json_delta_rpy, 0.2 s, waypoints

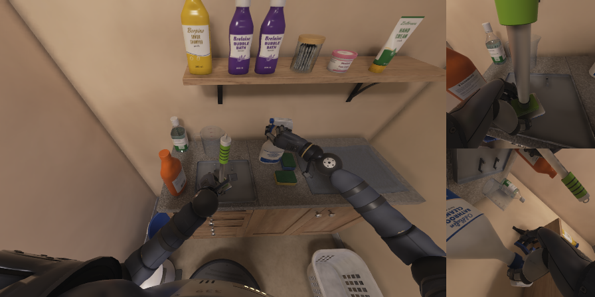R 636 -146 1126, 99 16 0, -16 99 0, 57, tips 19 11 125, 25 83 126, 7 83 125, -10 41 57, -22 41 52. L 436 73 950, 29 -35 -89, -77 -64 0, 48, tips 15 -14 125, 21 -78 125, 4 -77 125, -12 -77 121, -28 -89 109. Base. Head 8 47. Camera 132 11 1525, 67 10 -74, 14 -99 0

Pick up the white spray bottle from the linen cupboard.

{"right": {"position": {"x": -37.0, "y": -9.0, "z": 7.0}, "rotation": {"roll": 0.1, "pitch": -0.5, "yaw": 2.0}, "grip": 0.44, "thumb": {"thumb_x": -6.5, "thumb_y": 9.9, "thumb_z": -0.9}, "index": {"index_x": -1.3, "index_y": -7.0, "index_z": -0.4}, "middle": {"middle_x": 0.0, "middle_y": -1.7, "middle_z": -0.1}, "ring": {"ring_x": -0.8, "ring_y": 0.9, "ring_z": -1.6}, "little": {"little_x": 0.3, "little_y": 0.1, "little_z": -0.3}}, "left": {"position": {"x": -24.3, "y": 4.8, "z": 7.9}, "rotation": {"roll": 0.0, "pitch": 0.0, "yaw": 5.0}, "grip": 0.35, "thumb": {"thumb_x": 1.6, "thumb_y": -36.9, "thumb_z": -10.0}, "index": {"index_x": -0.7, "index_y": 20.9, "index_z": -4.8}, "middle": {"middle_x": 0.6, "middle_y": 13.0, "middle_z": -3.7}, "ring": {"ring_x": -0.2, "ring_y": 2.6, "ring_z": 0.1}, "little": {"little_x": 0.0, "little_y": 0.1, "little_z": 0.1}}, "base": {"forward": -0.1, "left": 0.0, "turn_left": 0.0}}
